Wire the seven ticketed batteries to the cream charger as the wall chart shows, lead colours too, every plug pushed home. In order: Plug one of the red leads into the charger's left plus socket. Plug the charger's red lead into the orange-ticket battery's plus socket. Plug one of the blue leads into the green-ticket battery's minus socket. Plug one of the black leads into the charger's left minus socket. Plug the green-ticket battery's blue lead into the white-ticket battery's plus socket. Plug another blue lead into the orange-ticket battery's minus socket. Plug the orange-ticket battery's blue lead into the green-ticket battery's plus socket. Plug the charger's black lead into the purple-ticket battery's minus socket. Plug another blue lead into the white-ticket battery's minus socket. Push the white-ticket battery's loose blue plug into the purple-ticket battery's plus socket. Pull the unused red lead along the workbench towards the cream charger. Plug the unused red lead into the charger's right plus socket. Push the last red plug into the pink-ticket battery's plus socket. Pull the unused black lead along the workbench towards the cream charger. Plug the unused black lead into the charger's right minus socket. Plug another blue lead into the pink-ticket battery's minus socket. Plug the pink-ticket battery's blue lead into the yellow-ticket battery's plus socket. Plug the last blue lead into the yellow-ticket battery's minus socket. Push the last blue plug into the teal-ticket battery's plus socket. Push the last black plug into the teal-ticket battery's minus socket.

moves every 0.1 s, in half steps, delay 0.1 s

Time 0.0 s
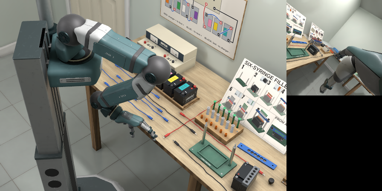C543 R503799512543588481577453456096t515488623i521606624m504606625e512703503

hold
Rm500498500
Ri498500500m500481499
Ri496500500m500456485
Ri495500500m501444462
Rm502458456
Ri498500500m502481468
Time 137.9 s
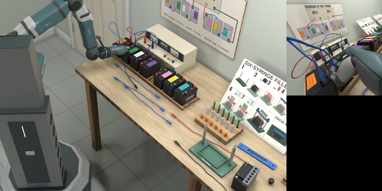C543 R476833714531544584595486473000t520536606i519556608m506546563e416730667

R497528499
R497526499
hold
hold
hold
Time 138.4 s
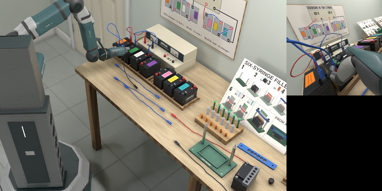C543 R476835715532544584595483473000t522536606i519556608m506546563e417734667

hold
R497508499t499515492i503485490m500499501
R500498500500500500500t498506497i501494495m500499505
R500498500t496496501i499505499m500498508
Rt497493501i499509500m500499506
Rt497492501i499510500m500500506
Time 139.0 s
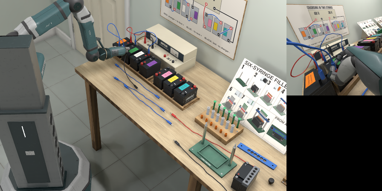C543 R476835715531544584595483473002t519534606i519559608m507544569e417733667

R500498496t498494501i499507500m500500505
R493486481500502500500t499498500i499502500m500500505
R482472464498504501500i500499500
R460460460489500501500i500499500m500500501
R439450467476494501500m500500499
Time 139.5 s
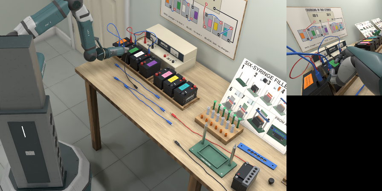C543 R473831709533546583594483472012t517528607i517566608m507543575e416729665

R425452497462482499500
R418460529453470499500
R418466547450464498500
R421470557452460497500
R428474571454456496500
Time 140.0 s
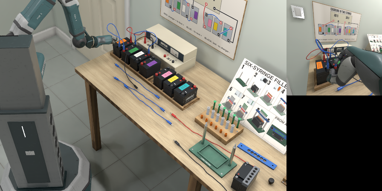C543 R452820711518574565597475503012t517528606i517566608m507543574e401707662

R436480587455454495500
R447488604460454495500
R455492616464454495500
R462494617468456494500
R466496608474462493500
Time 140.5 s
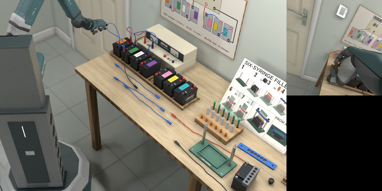C543 R437817735501593536584479550012t517528606i517566608m507543574e386699665

R471498586479470495500
R477500558487480497500
R486498531495490498500
hold
hold
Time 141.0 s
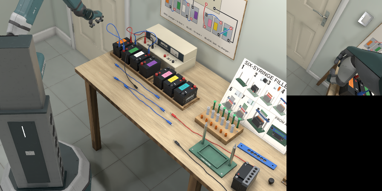C543 R432817751499597523571484568012t517528606i517566608m507543574e383702672

hold
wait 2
R499502503
hold
R498500501
hold
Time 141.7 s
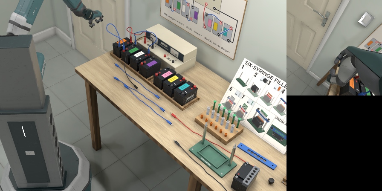C543 R431817751499597523571484568012t517528606i517566608m507543574e383702672

hold
hold
B494500500
B483500500
R500498496500500500500 B472500500
R500496496 B461500500
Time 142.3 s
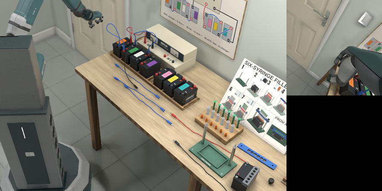C543 R431818749499597523571485569012t517528606i517566608m507543574e383702669

B452500499
B445500499
B440500499
B436500499
B434500500
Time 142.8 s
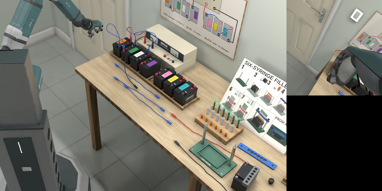C543 R434817722499597523571485568012t517528606i517566608m507543574e384702642

B436500500
B440500500
B446500499
B454500499
B463500500
